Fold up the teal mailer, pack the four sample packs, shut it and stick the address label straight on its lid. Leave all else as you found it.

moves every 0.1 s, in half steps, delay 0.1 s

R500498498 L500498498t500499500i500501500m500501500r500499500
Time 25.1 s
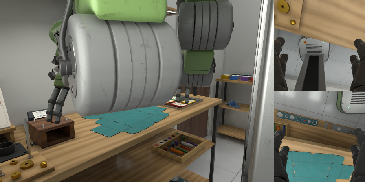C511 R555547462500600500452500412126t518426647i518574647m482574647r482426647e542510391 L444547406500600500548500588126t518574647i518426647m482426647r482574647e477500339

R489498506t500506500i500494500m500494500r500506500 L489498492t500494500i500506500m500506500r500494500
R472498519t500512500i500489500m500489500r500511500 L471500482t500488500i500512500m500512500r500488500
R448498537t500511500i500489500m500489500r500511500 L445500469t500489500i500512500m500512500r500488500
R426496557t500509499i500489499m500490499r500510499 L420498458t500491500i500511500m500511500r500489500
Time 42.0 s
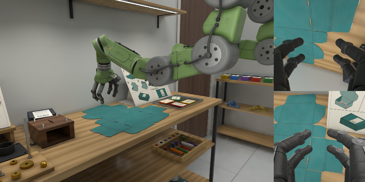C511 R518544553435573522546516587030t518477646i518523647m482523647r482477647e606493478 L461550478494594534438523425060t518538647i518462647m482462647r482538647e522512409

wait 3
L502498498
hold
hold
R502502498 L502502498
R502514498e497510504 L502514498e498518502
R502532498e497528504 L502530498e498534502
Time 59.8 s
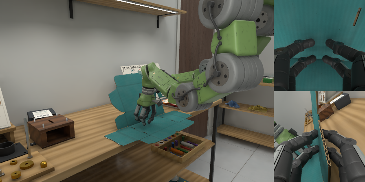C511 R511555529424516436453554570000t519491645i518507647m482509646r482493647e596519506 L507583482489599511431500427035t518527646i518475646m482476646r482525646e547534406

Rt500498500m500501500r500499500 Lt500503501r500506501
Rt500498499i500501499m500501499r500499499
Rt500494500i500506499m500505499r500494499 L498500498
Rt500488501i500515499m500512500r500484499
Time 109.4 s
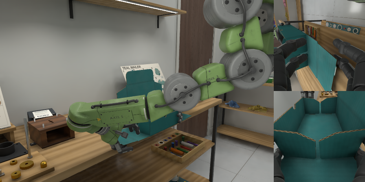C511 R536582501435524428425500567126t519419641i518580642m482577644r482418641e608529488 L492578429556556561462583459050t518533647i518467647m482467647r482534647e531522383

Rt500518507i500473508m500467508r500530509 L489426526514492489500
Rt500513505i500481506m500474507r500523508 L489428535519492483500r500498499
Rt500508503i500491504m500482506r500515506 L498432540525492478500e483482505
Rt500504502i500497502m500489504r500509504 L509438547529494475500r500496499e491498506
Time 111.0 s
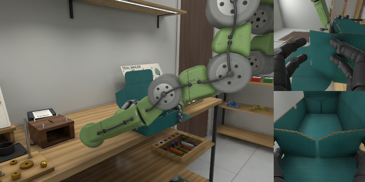C511 R536582502436525428425500566126t519419641i518578643m482577644r482417641e608529488 L502564453568491573506600507044t518528645i518467647m482467647r482531646e520526390

Rt500510504i500490504m500482506r500515506 L508516502478502520500t500510502r500504501
Rt500505503i500496502m500488504r500509504 L513500507473500525500t500508501r500502500
Rt500503501i500501500m500492503r500505502 L515494509468500530500r500501500
Rt500501501i500502499m500495502r500503501 L515494509465500534500i500499500m500499500
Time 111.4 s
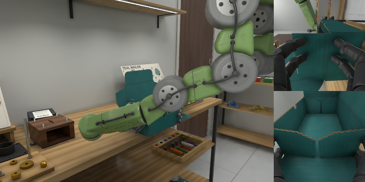C511 R536582501436524427425500566126t519418641i518578643m482576644r482417641e608529488 L503566454568516571489599488055t519538647i518466647m482467647r482533646e529526389

Rt500500501i500502499m500497501r500502501 L512496510465500534500t500498500r500502501
Rt500500501i500502499r500502501 L512496510465500534500t500496500
Rt500502501i500501500m500496502r500503502 L510498510465500534500r500501500
Rt500502501i500500501m500497502 L512498510465498532500
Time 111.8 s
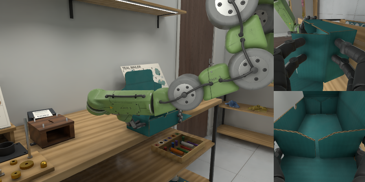C511 R536582501436524427425500566126t519417641i518581642m482577644r482416640e608529488 L505567456560550562465587464054t519535647i518465647m482466647r482535647e538525388

Rt500501500i500499500m500499500r500501500 L512500510465498532500
Rt500499499i500500499m500500499r500499499 L512502510465500534500t500498500i500501500m500501500r500499500
Ri500500499 L510504510465500534500t500494499i500506499m500507499r500493499
L511506508465500534500t500490498i500513498m500514498r500486498
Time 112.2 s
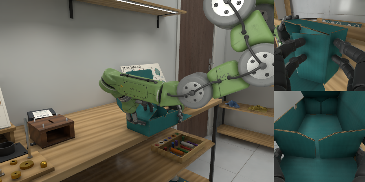C511 R536582501436524427425500566126t519416640i518581641m482578643r482416640e608529488 L507568458544577546447564444050t519532647i518466646m482467647r482533647e545524388

Ri500505498m500506498r500498500 L511508508465500532500t500500499i500501500m500501500r500499500
Rt500502502i500503499m500503499r500499500 L509512508465500532500t500500501i500499501m500499501r500501501
Rt500506504i500495503m500496502r500506503 L507518505465500534500t500497500i500501501m500502500r500496500
Rt500509504i500486506m500488504r500513505 L506526503465500534500t500492499i500509499m500509499r500490498
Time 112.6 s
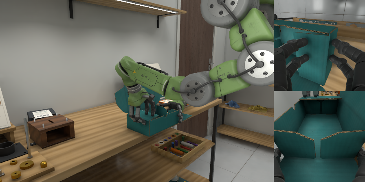C511 R536582501436524428425500566126t519416640i518585640m482581642r482415640e608529488 L508571459523594524435533432043t519529647i518470646m482471646r482529647e548524390

Rt500507503i500488505m500491504r500510504 L504534501465500532500t500491498i500511498m500511498r500488497
Rt500503502i500496502m500497502r500504502 L502536500468500530500i500510498m500511498
Rt500502501i500497501m500496502r500504502 L504534501468500529500i500505499m500506499r500495500
Ri500498501 L504530501473500525500i500501500r500496500
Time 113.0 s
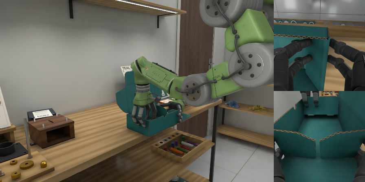C511 R536582501435524428425500566126t519418642i518580642m482579643r482418641e608529488 L508578459500600501431501427026t519523645i518480645m482480645r482522645e549525395

Rt500502501i500499501m500499501r500502501 L502528498478500518500t500497499i500501500m500502500r500494499
Rt500501500i500501500m500501499r500501500 L501522496488500512500t500493499i500505499m500506499r500490498
Rt499500500i500501500m500502499r500499500 L501514496497500506500t500492498i500507498m500507498r500489497
Ri500501500 L501510494506500501500t500492498i500508498m500508498r500488497
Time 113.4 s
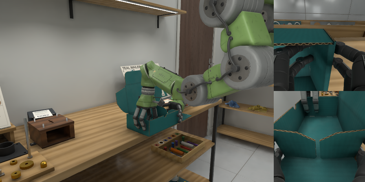C511 R536582501435524428425500567126t519417641i518582641m482580642r482417640e608529487 L507581459490599491432486428022t519520645i518482644m482482644r482519645e550527397

Rt500499500i500501500 L500510492511500496500t500492498i500508498m500509498r500487496
Ri500501499m500501499r500499499 L496510489514500492500t500491498i500509498m500511497r500487496
Ri500501499m500502499 L496512489512500492500i500511497m500513496r500486496
Ri500501499r500498499 L496510491511500494500t500492497i500512496m500514495r500486495
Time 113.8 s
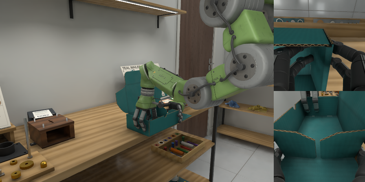C511 R536582501435524428425500567126t519416641i518584640m482581642r482416640e608529488 L507582458493600499432494427019t518517645i518482644m482482645r482516644e551528393

Rt500503502i500499501m500499501r500501501 L496512489511500496500t500492497i500514495m500516494r500486495
Rt500504502i500495503m500496502r500504503 L496512489509500498500t500491497i500516495m500517494r500485495
Ri500496502r500504502 L494512487504502499500t500491497i500518494m500519493r500485495
L494512489502500500500t500491497i500519493m500521492r500484494
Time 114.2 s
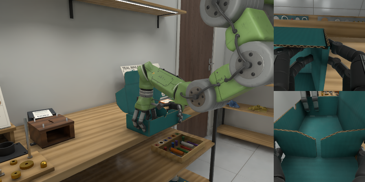C511 R536582501435524428425500567126t519418642i518582641m482580642r482418641e608529488 L506582458494600506431500428018t518515644i518482645m482482645r482515644e552529390

Ri500499500m500499501r500500499 L496514489t500490496i500521492m500522490r500483493
Rt500501501i500501500 L498514489500500500500i500522491m500524489r500482492
Lt500489496i500522491m500524489r500482492
Ri500501500m500499500r500499500 Lt500490496r500482492
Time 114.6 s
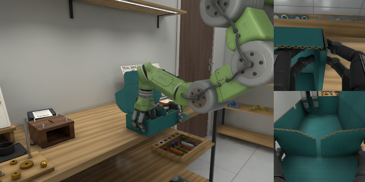C511 R536582501435524428425500567126t519417642i518584640m482581642r482418641e608529488 L505582457493600506431500427004t518511642i518491641m482490642r482510642e552529390

Rm500500499r500499500 Lt500488496i500516494m500519492r500480492
Rr500499500 Lt500487495i500517493m500520491r500479491
Rt500501500 Lt500487495i500519492m500521490r500478490
Rm500500501 Lt500486494i500520490m500523488r500477489
Lt500486493i500522489m500524487r500477488
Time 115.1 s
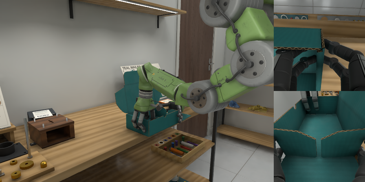C511 R536582501435524428425500567126t519417642i518585640m482582642r482416640e608529488 L505582457493600506431500427003t518510643i518490642m482490643r482509643e552529389

R499498496 Lt500485492i500523488m500525486r500476487
Lt500484492i500524487m500526485r500475486
Rm500499500r500499500 Lt500483491i500525487m500527484r500474485
R498500498 Li500526486m500528483r500473484
Lt500482490i500526485m500529482r500472483
Ri500499500r500501500 Lt500481489i500527484m500530481r500471482
Rt500499500i500501500m500501500r500501500 Lt500480489i500528483m500531480r500470481
Rt500499499i500502499m500502499r500499499
Rt500498498i500502498m500503498r500497498 Lt500479488i500530482m500533479r500468480
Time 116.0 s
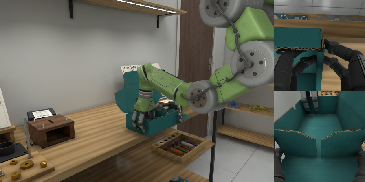C511 R536582501435524428425500567126t519416641i518586640m482583642r482416640e608529487 L505582457493600506431499427003t518510643i518491642m482490643r482509643e552529389

Rt500497498i500502498m500503498r500496497 Lt500478487i500531480m500534477r500467479
Rt500497498i500503498m500504498
Rt500497498i500502499m500504497r500499499
hold
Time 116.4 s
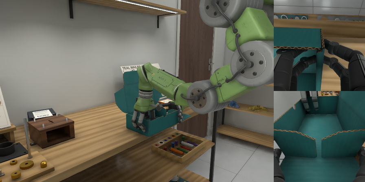C511 R536582501435524428425500567126t519414639i518588638m482586640r482413638e608529487 L505582457493600506431500427003t518509643i518491642m482490643r482509642e552529389

Ri500499500
hold
R507498503
R516498511502502498500
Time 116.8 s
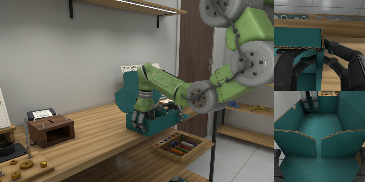C511 R536582501435524428425500567126t519412638i518588638m482588637r482413638e608529488 L505582457493600506431500427003t518509643i518491642m482490643r482509642e552529389

R530496524503504496500
R545494533505506495500
R558488527505504495500
R569482511507500495500t500501501m500499501
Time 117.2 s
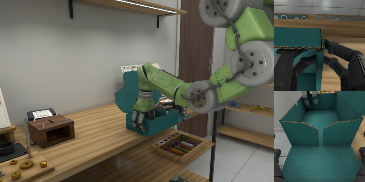C511 R545581507434529431428500569126t519412638i518588638m482588637r482413638e613528487 L505582457493600506431500427003t518509643i518491642m482490643r482509642e552529389

R562464496519494510500t500502501i500498501m500497502r500501501
R546444484533488531500t500508504i500489506m500487506r500511506
R526434479541482540500t500504503i500498502m500497503r500502502
R512432480543480543500i500498502m500497502r500503502
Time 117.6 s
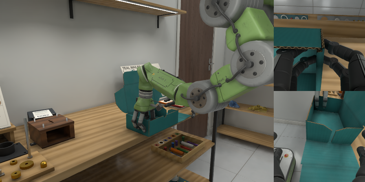C511 R556571506433532433426474562126t519418641i518582641m482581642r482418641e619525478 L505582457493600506431500427003t518509643i518491642m482490643r482509642e552529389

R497434483544480545500t500501502i500499502m500500502r500501502
R483436484544480545500t500503503i500497503m500495503r500503503
R473440483545480543500t500505503i500495503m500495503r500504503
R468444484545480543500t500506502i500491504m500490504r500509504
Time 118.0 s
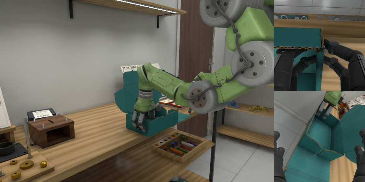C511 R553558503432534435433435536126t519420644i518581643m482579644r482419643e620523472 L505582457493600506431499427003t518509643i518491642m482490643r482509642e552529389

R463450481543480543500t500516505i500475508m500474508r500525508
R455458477543482541500t500502501i500496502m500497502r500505502 Lm500535476r500467478
R442470471540484538500t500499500i500499500m500501499r500501500
R431480466534486533500t500496499i500504498m500506497r500495498
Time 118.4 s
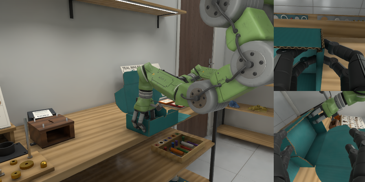C511 R543549498431534436454411503126t519427646i518570648m482569648r482431648e619526468 L505582457493600506431499427003t518509643i518491642m482490643r482509642e552529389

R421490465529488528500t500502500i500499499m500500498r500500499
R417496464526490523500t500506500i500497499m500497499r500503499
R418500462523492519500t500507501i500497500m500497500r500504500
R418500460519494516500t500511502i500486503m500486503r500513503
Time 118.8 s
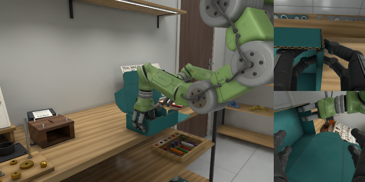C511 R526548491430534437471406481120t519431647i518567647m482567647r482433647e615529468 L505582457493600506431499427003t518509643i518491642m482490643r482509642e552529389

R417502454512496512500t499500500i500499500m500499500r500501500
R418502450509500508500t500502499i500497499m500497499r500503499
R418504448i500500498m500500498
R421504444t500504499i500497499m500497499r500502499
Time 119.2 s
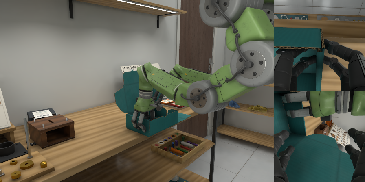C511 R508549481430534438478406473110t518436647i518562647m482562647r482438647e609531468 L505582457493600506431499427003t518509643i518491642m482490643r482509642e552529389

R423506445500502500500t500505500i500497500m500497500r500504500
R427508445i500495501m500495501r500505501
R436514449t500514502i500479502m500478502r500521502
R450522454t500502500i500497500m500496500r500503500
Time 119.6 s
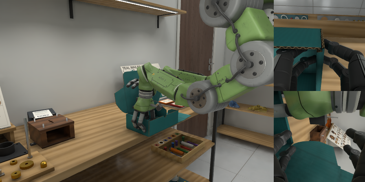C511 R492551469430534438478406473096t518443647i518554648m482554648r482445648e602531467 L505582457493600506431500427003t518509643i518491642m482490643r482509642e552529389

R470528468t500501500i500499499m500499499r500501499
R485534483t500498499i500503498m500504498r500497498
R495536493t500502499i500499499m500500499r500502499
R500534498t500506500
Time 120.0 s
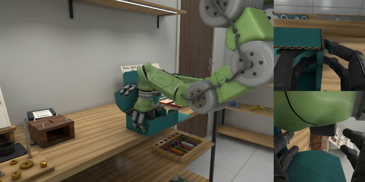C511 R487557465429534438478406474089t518446647i518551646m482551646r482450647e599532466 L505582457493600506431500427003t518509643i518491642m482490643r482509642e552529389

R504526501t500507500i500490500m500490500r500508500
Rt500507500i500486500m500486500r500509500
Rt500502500i500491500m500491500r500502500
Rt500497500i500499500m500499500r500496500
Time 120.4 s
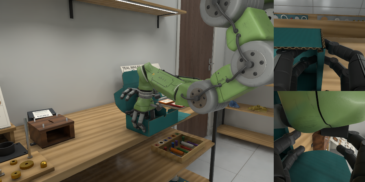C511 R488559465429535439477406473065t518459647i518540646m482540646r482463646e599533467 L505582457493600506431500427003t518510643i518491642m482491643r482509643e552529389

Rt500494500i500505500m500505500r500492500 Li500530482m500533477r500468480
Rt500494500i500506500m500506500r500491500 Lt500484492i500522489m500526484r500475487
Rt500494500i500505500m500505500r500491500 Lt500490496i500514495m500519490r500484493
Ri500504500m500504500r500491500 Lt500495498i500508498m500513494r500490496
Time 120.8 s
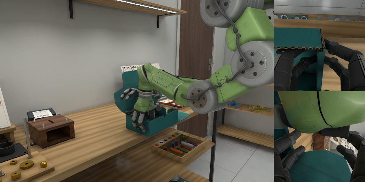C511 R488559465429535439477406473072t518457647i518545647m482545646r482461646e599533466 L505582457493600506431500427003t518510643i518490643m482490643r482510643e552529389

Rt500494500r500491500 Lt500497499i500504499m500509496r500493498
Lt500498499i500502500m500507497r500495499
Ri500501500m500501500r500491500 Lt500499500i500500501m500506498r500497500
Ri500501500m500501500 Lt500500501i500499501m500505498r500498500
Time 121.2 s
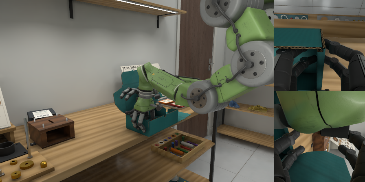C511 R488559465429535439478406473076t518456647i518548647m482548647r482460646e599533466 L505582457493600506431500427006t518511644i518489644m482490643r482511644e552529389

Lt500501501m500503499
Ri500501500 Lm500502499r500498499
R507496503 L498506500m500501500r500499500
R516476511498498498500t500498500i500498500m500498500r500494500 L497504504t500499499m500501500r500499500
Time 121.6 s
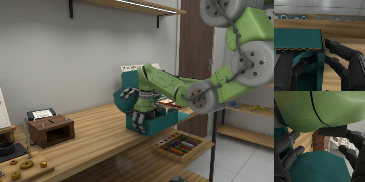C511 R489558466429535438477406473079t518453647i518548647m482548647r482455647e600533466 L505583457493600506431500427008t518512645i518488645m482489643r482512644e552530390

R539460530498496498500t500501500i500499500m500499500r500498500 L497502504t500500499i500499500m500499500r500501500
R566452549t500504500i500495500m500495500r500506500 L502500502i500501500m500501500r500499500
R592468564498496500500t500515498i500479498m500479498r500523497 Li500499500m500500499r500501500
R605486571498494498500t500503500i500497500m500497500r500503500 L506498501t500502500i500498500m500499500r500502500
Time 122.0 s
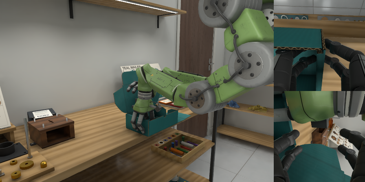C511 R501551475431535437477407473067t518458647i518542646m482541646r482461646e606532468 L505584457494600506431500427009t518513644i518488645m482488644r482512645e552530390

R608498574496494497500t500501500i500499500m500499500r500501500 L505500505496498497500t500509501i500491501m500491501r500510501
R608502576496494499500t500500501i500501501m500502501r500496501 L503500507491498496500t500505502i500495501m500493502r500505501
R608504576496494499500t500503500m500498500 L493500515484500499500t500508502i500491501m500490502r500509501
R608504576496494497500t500501500i500499500m500498500 L483502523481500503500t500503501i500495501m500495502r500504501
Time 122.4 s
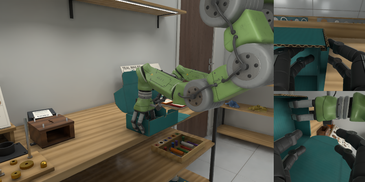C511 R526551493433534434477406474059t518462647i518537647m482538647r482463646e612531471 L504584460495600497432495427025t518521646i518480646m482479645r482521646e549528395

R608512574499494496500t500501500i500499500 L480500529475500514500t500508501i500491501m500492501r500508501
R609524570501494496500t500506499i500492499m500492499r500509499 L483496527469500525500m500494501
R606540565503496494500t500501500i500499500m500499500r500501500 L492498519477500522500r500505500
R603554558506498491500t500502500i500497500m500497500r500503500 L498506508
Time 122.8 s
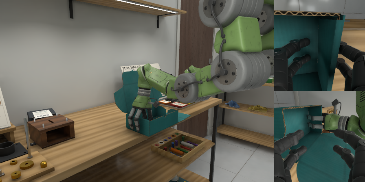C511 R549557507436537433475407473053t518465646i518534646m482534646r482467646e616528477 L501584465482596480434473430038t518527647i518473646m482473646r482527646e546525407

R600560552510498490500t500513497i500482496m500482496r500517496 L500512498
R597564547512498488500t500501500i500498500m500498500r500502500 L501514494i500498500
R596566543515498485500t500499501i500502501m500502501r500497501 Li500497501m500497501
R594566538518500483500i500509502 L499512494m500496501
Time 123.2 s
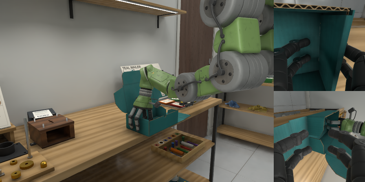C511 R567569516439546436469411466044t518469646i518529646m482529646r482472646e621526482 L501584465482597481434474430037t518528647i518475645m482475646r482528646e546526407

R580554530516500483500 Li500495502
R559538520513498486500r500498500 Lm500495502
R533522508508498491500 Li500494502m500494502
Lm500493502
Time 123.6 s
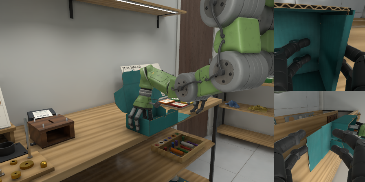C511 R580579521443556440462417459050t518467647i518533647m482533647r482467647e624526484 L501584465482597481434474430037t518528647i518475645m482475646r482528646e546526407

R500500498 Li500493502
R498498500502500498500 Li500493503m500492502
Li500492503
hold
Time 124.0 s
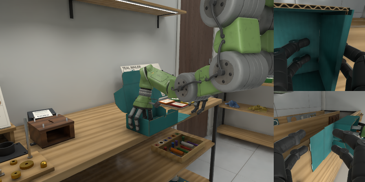C511 R580578521444557440461418458050t518467647i518533647m482533647r482467646e624526484 L501584465482597481434474430037t518528647i518474646m482474646r482528646e546526407

R500500498 Li500492503m500492502
R499518496 Li500491503m500491502
R495538493e498518498
R481538480500502500500e496516487 Li500491503m500491502
R468522465e493512470
